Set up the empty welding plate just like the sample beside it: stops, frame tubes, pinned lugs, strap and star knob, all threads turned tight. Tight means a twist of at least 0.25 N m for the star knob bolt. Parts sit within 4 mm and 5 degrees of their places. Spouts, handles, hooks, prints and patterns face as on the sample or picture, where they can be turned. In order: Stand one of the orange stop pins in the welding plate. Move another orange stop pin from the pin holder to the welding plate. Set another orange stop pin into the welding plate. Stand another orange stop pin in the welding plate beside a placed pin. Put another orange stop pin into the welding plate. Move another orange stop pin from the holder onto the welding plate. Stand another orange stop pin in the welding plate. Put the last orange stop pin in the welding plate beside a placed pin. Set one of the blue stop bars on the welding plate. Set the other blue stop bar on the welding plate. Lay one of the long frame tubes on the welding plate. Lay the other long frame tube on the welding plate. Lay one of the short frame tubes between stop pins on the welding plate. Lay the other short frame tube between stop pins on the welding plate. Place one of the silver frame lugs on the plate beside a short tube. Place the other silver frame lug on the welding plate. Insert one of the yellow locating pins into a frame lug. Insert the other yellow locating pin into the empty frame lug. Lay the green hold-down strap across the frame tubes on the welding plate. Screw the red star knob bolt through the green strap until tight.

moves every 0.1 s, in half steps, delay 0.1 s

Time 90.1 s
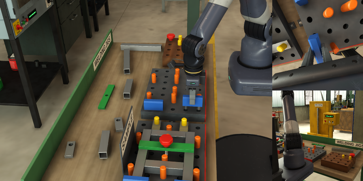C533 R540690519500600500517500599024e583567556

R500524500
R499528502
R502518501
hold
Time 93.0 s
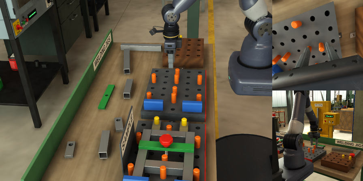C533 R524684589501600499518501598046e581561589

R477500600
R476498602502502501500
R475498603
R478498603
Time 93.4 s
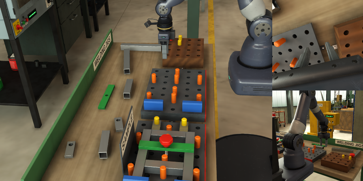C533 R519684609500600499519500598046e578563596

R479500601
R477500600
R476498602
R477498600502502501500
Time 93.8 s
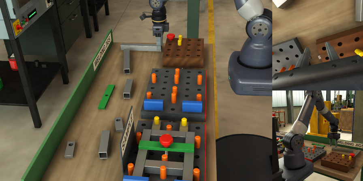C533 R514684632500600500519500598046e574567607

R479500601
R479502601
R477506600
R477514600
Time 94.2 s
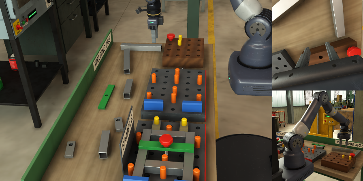C533 R509684657500600500520500598046e568576621

R480528592
R483542580
R488546552502502501500
R493540524
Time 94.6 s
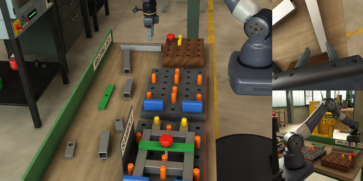C533 R505693674500600500521500598046e563588632

R498522506
hold
hold
hold
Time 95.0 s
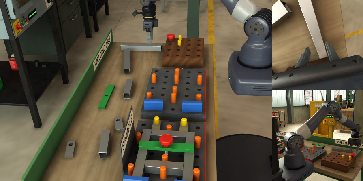C533 R504696675500600500521500598046e562590633

hold
R503498499
R504498498
hold
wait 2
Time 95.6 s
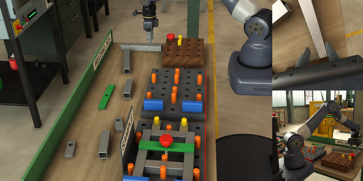C533 R505696675500600500521500598046e562589632

R482506505
R461518512
R443530518498498499500
R437538519
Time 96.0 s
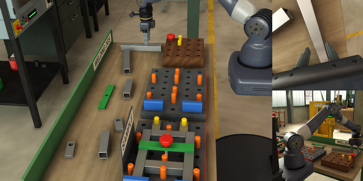C533 R497700677500600500520500598046e557598635

R459542511
R486538503501500503474
R500522500
R503508499
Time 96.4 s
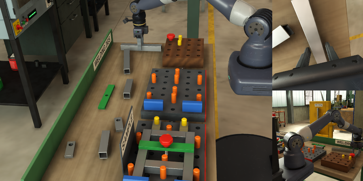C533 R491708679500600500520500598035e552607637

hold
hold
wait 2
R504480498
R504456498
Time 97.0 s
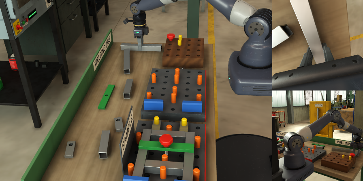C533 R491708679499600500520500598030e552607637

R503424495500498500500
R506402487500494500500
R512392474500490500500
R518400462500486500500
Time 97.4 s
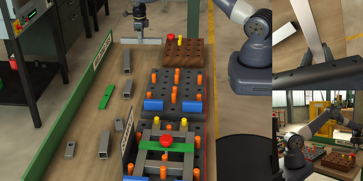C533 R492691677500600500517500599030e557594632

R525416444500480500500
R530430429500476500500
R536448416500472500500
R541466409500468500500
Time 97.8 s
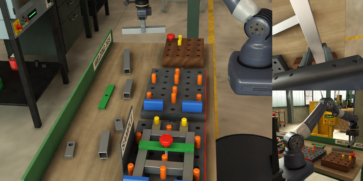C533 R497676666500600500503500600030e563582625

R542482403500466500500
R542492403500466500500
R542496403498466499500
R542496403498466499500
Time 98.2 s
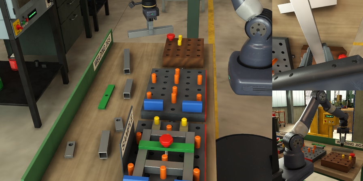C533 R507672643499600500475500597030e574568610

R543494406500468500500
R543494406500466500500
R543496406500466500500
R541496405500466500500
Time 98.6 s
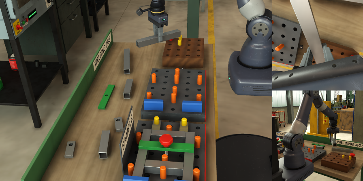C533 R515672621500600500451500587030e582562600

R542496403498466499500
R543496406498466499500
R541496405500466500500
R540496407500468500500
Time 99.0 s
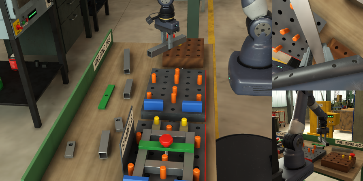C533 R524672600500600500429500571030e590558591

R541496405497466501500
R541496405497466501500
R540496407500466500500
R541498405500466500500
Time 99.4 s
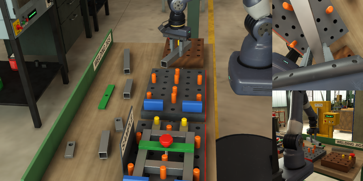C533 R533672579499600500414500550030e597556585

R540506407498468499500
R539516408498468499500
R533532417498470499500
R528546428500474500500
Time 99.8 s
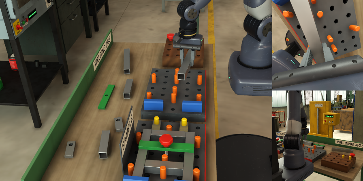C533 R542675558500600500404500527030e597556579

R518548454500484500500
R509540479
R502520497498498499500
hold
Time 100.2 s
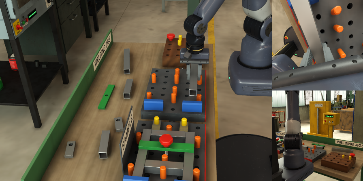C533 R546685549500600500401500517030e591559573

R499496502
hold
hold
hold
R501496503
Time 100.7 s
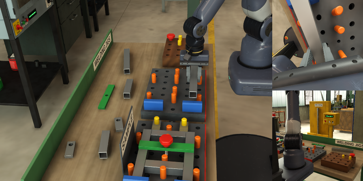C533 R545686550500600500401500516030e591559573

hold
R501496503
R501496503
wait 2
R499514504499502502500
R498532506
R499544504
R502544501
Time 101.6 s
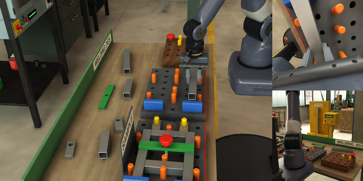C533 R545691550500600499401500517030e585561571

R504532498
R504520498
R503508499
hold
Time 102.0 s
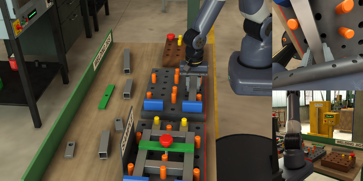C533 R545698550500600499401500517030e581564568

hold
R502502501500500500510
R502502501500500500505
hold
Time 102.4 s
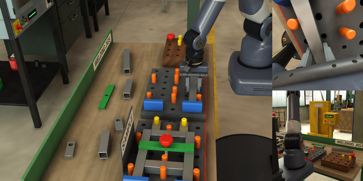C533 R545699550500600499401500517038e581564568

hold
R501488503500500500511
R501468503
R499456504
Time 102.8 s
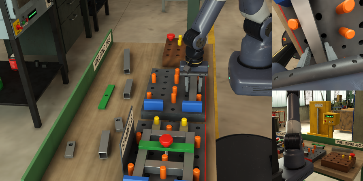C533 R545696550500600499401500517046e583563569

R496456509
R484464528
R465474553500498500500
R452484573500496500500
